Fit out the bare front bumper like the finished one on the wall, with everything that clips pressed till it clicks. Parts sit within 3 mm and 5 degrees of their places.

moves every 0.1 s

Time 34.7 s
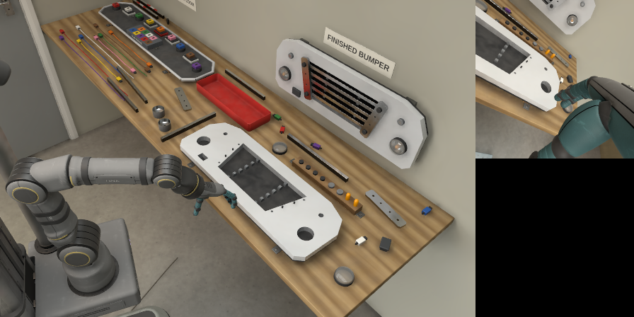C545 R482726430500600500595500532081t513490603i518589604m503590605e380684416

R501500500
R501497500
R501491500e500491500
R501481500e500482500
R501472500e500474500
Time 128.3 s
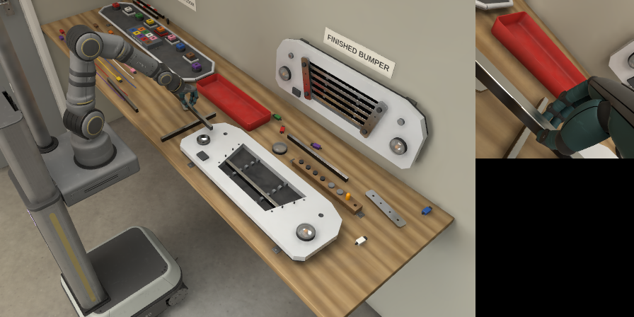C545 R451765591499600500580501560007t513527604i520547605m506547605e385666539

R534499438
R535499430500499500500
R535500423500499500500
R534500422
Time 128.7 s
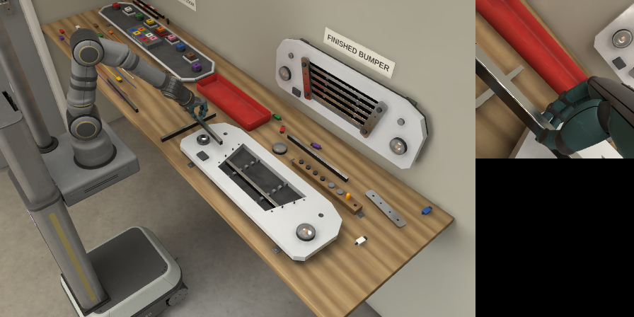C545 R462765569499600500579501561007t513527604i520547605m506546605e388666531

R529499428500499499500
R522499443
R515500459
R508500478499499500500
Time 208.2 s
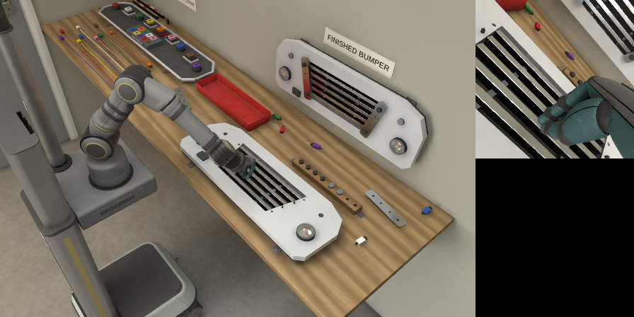C545 R504767497498600503577500564000t513537604i521543606m504542605e427675497

Ri499498499
hold
hold
hold
Rt500501500i500501501m500499499
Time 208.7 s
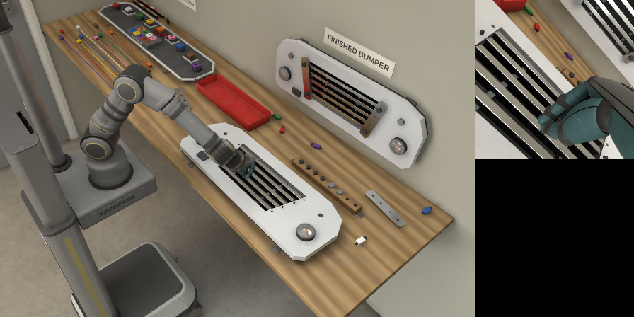C545 R504766497498600503577500564000t513537604i521543606m504542605e426674497

Rt500489502i501514503m499494492
Rt500475503i498530502m499490477
Rt498460501i496539499m501493465
Rt500465499i494531497m502500467
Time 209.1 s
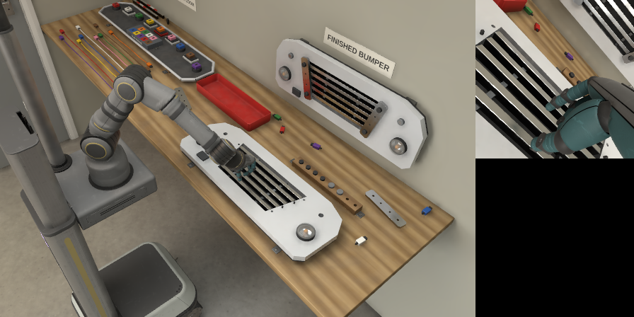C545 R504766497498600503577500564030t513510607i519575608m505532577e426674497

Rt500474497i495521496m500504481
Rt500485497i495509497
Rm500502497
hold
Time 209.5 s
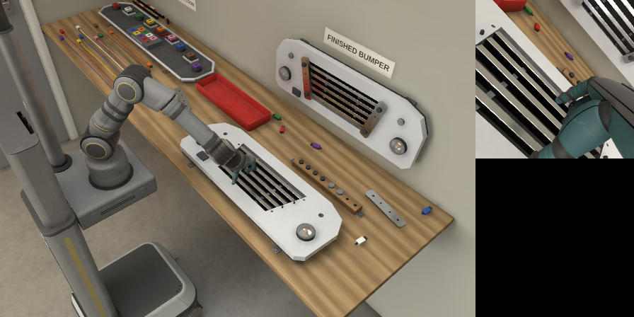C545 R504766497498600503577500564059t513490604i514587605m505536564e426674497

R500499505t500507500i499495500
R498499516t500511497i499490496
R494500532500502500500t500512494i499488492
R490500552499503500500t500512488i500491489
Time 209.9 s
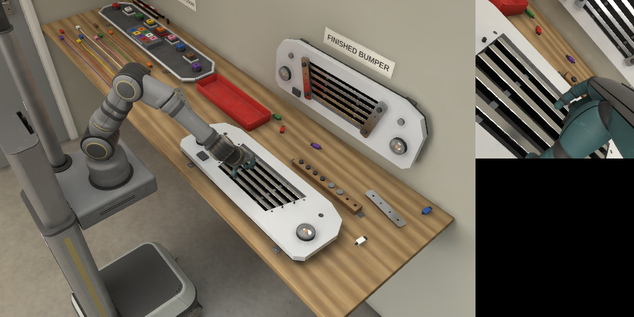C545 R503766503498600502577500563041t513502600i513574601m505537563e425674498

R486500569499504500500t500509491i500494491
R483500581499505500500t500504499i500498500m500500499
R479501587500505500500t500501498i500498497m500499500
R475501588500505500500t500501498i500500499
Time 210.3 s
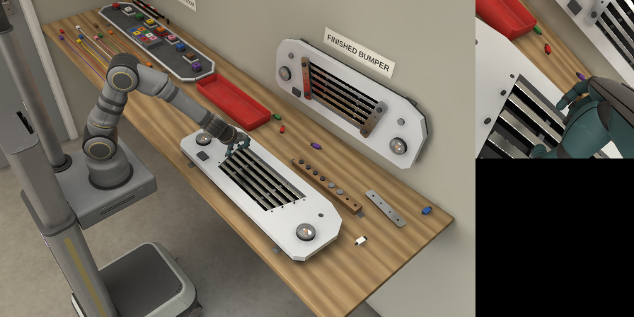C545 R498766529498600502581500559033t513508595i513571595m505536562e419670505

R472500588500505500500t500504498i500496498m500500499
R469500587500505500500t500500498i500499497m500501500
R466500585500505500500t500500499i500500499
R464500583500506499500t500503499i500498500m500500499
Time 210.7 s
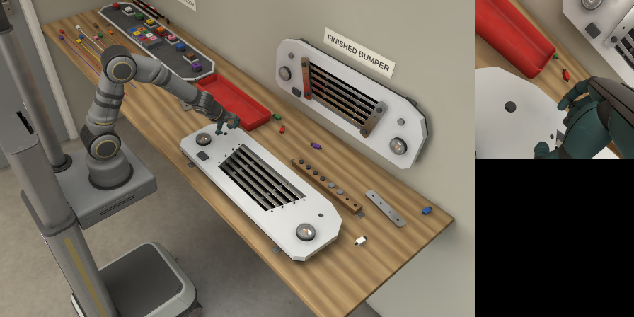C545 R488767557498600501584501554031t513510592i513569593m505537562e414669514

R461500582500506499500t500500499i500501500m500499500e469506550
R457500582500506499500t500502500i500497499m500500499e461510553
R453499581500505500500t500504500i501495498m500500497e453516554
R449499579500505499500t500507499i501493498m500500497e445522553
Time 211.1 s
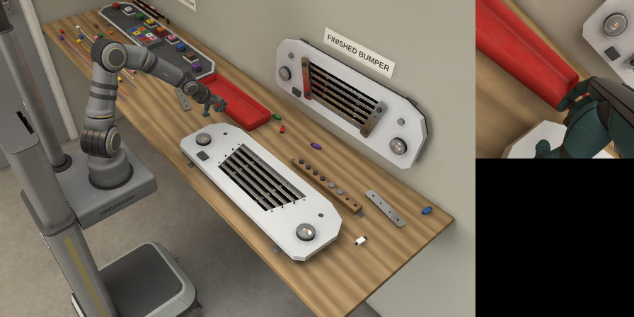C545 R474767583499600500587501549026t513513592i513566592m505537560e403672531

R446498577500506499500t500498499i500502499m500499500
R443498575500506499500m500500503
R440499573500506499500
R437500570500505500500
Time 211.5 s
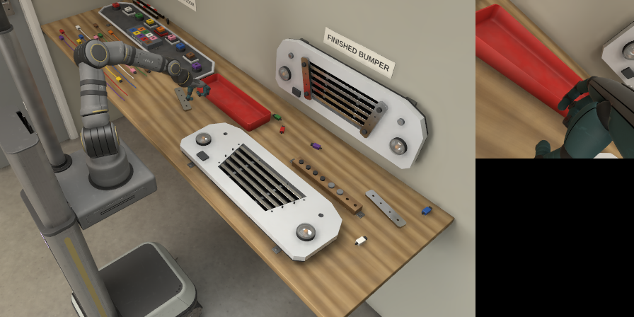C545 R456767607500600500591500543029t513510591i513568591m505537562e384682546

R436500567500505500500
R438500561500505500500
R443501554500504500500
R454501542500503500500
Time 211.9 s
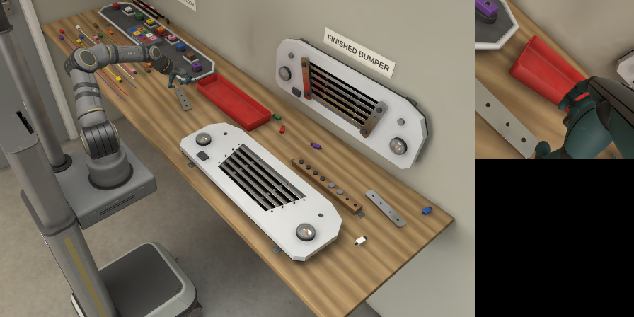C545 R436767628500600499593500538030t513510591i513569591m505537562e371694554

R468501529500502500500
R482500516
hold
hold
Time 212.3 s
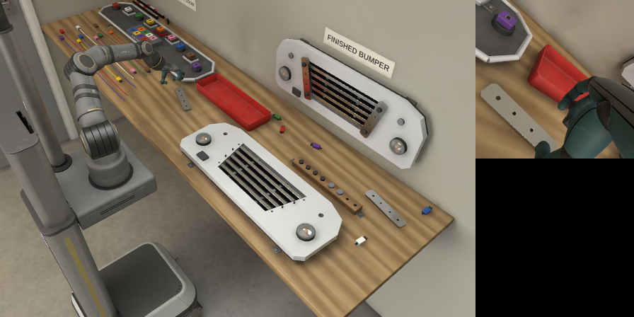C545 R430767633500600499593500536030t513510591i513569591m505537562e369699556

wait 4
R502499499
hold
hold
hold
R506510501
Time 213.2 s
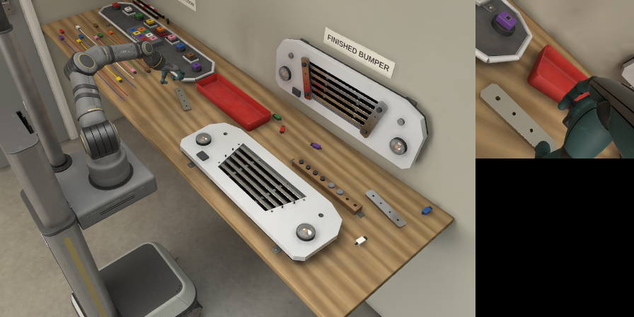C545 R430767633500600499593500536030t513510591i513569591m505537562e369699556

R510521503
R516536506
R519545508
R519550508
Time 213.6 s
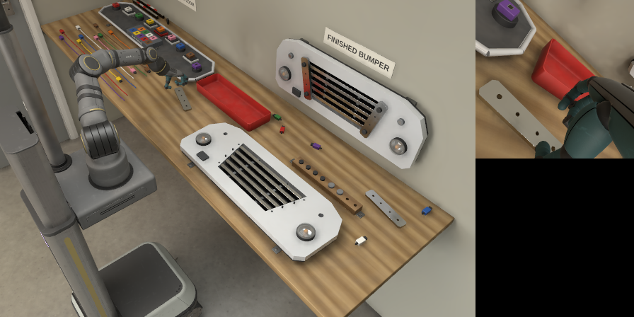C545 R434777635500600499593500536030t513510591i513569591m505537562e372705559

R517550506
R511543503501500500500
R506533501
R502520500
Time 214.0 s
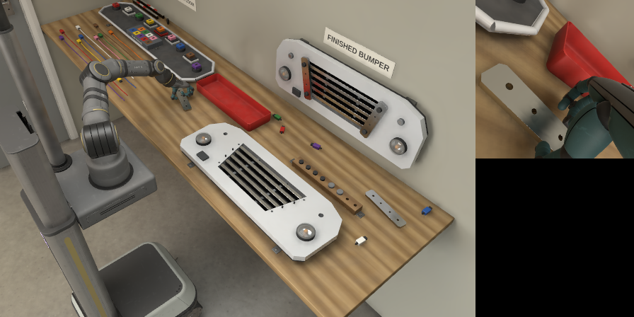C545 R438791637500600499593500536030t513510591i513569591m505537562e376714564

hold
hold
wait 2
R501502499t500502500i500497500
Rt501504499i501495500
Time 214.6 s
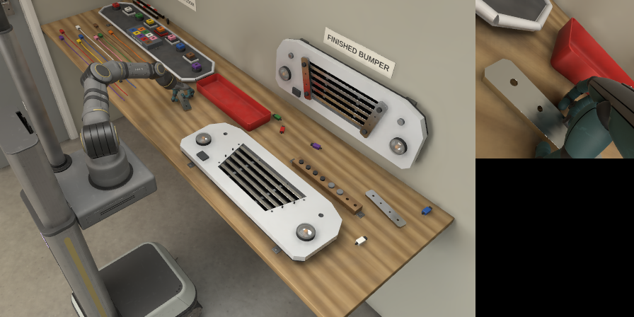C545 R438793637500600500593500536030t513510591i513569591m505537562e377715564

hold
Rt501506500i501495501
Ri500495500
R500501499i500496501
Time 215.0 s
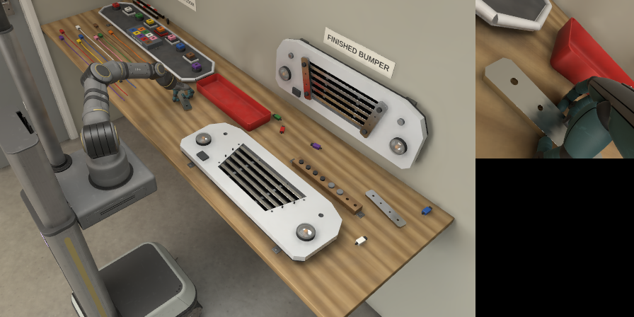C545 R438793637500600500593500536022t513515590i514563591m505537562e376715564

Ri500495500
Rt500499500i500499500
Rt500503499i501496499m500500498
Rt500507499i501493498m500500497
R500499499t500508499i501492498
R500489499t501509498i501490498m500500497
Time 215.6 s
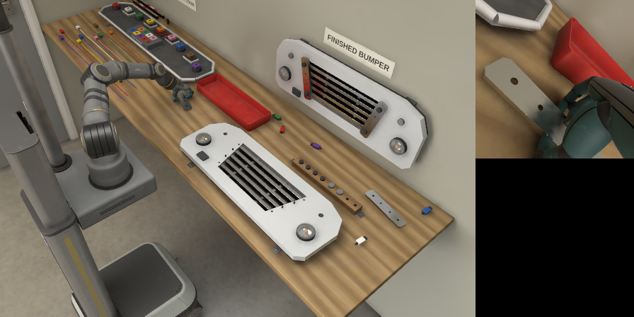C545 R438793637500600500593500536020t513516590i514561591m505537560e376715564

R501476499t501509498m500500497
R502456497500501500500t501510497e495477492
R505442492500503500500m500500497e494470489
R514444473500508500500e492465485
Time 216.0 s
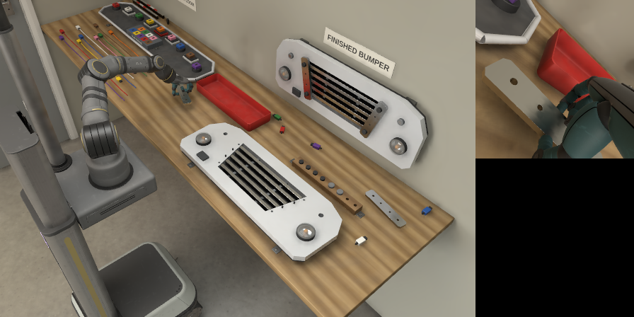C545 R439782636500600500594500535019t514517591i514560592m505537557e375709562

R525456454500513500500e491465482
R534474436500518501500i502490496m500500498e491470483
R539487427500521501500e494476485
R541495423500522500500
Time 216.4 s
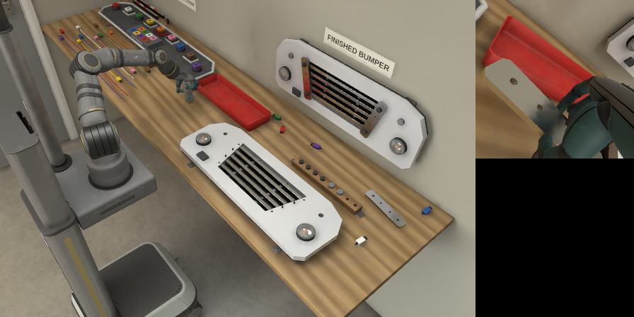C545 R448771619500600501598500519019t514517591i514560592m505537554e373698556

R541499421499523500500m500501498
R542500421499523500500
R542500420499523500500
R542500421499523500500
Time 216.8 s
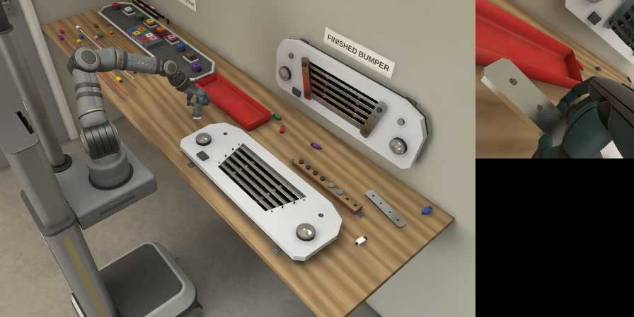C545 R461771594499600501600501494020t514517591i514560592m505538553e374693553

R542500421499523500500
R541500421500523500500
R541500421500523500500
R541499421500523499500
